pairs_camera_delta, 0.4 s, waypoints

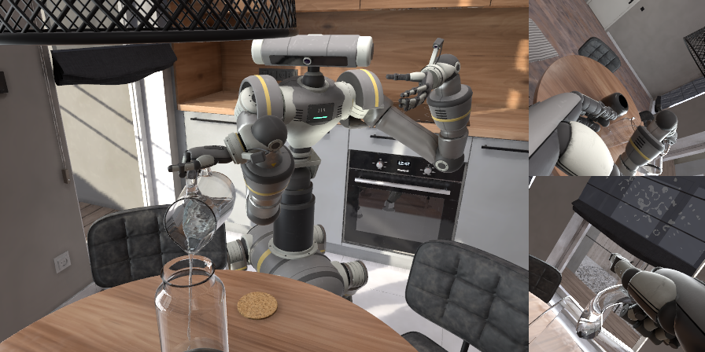R -158 26 787, -48 87 12, -87 -46 -19, 0, tips 54 80 66, 18 35 54, 4 36 50, -10 36 50, -24 37 54. L 332 -225 996, -99 9 -8, -11 -68 72, 81, tips 13 10 103, 18 -89 104, 3 -89 105, -11 -90 102, -24 -88 86. Camera 1416, -1 -93 -36

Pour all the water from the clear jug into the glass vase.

R: position x=+1 y=-4 z=-7 rotation rx=+5.0 ry=+0.6 rz=-0.7 thumb thumb_x=-1 thumb_y=+1 thumb_z=+0 index index_x=+1 index_y=+1 index_z=-2 middle middle_x=+0 middle_y=+2 middle_z=-2 ring ring_x=+0 ring_y=+2 ring_z=-2 little little_x=+0 little_y=+0 little_z=-1 | L: position x=+0 y=-1 z=+1 rotation rx=-0.1 ry=+0.0 rz=+0.0
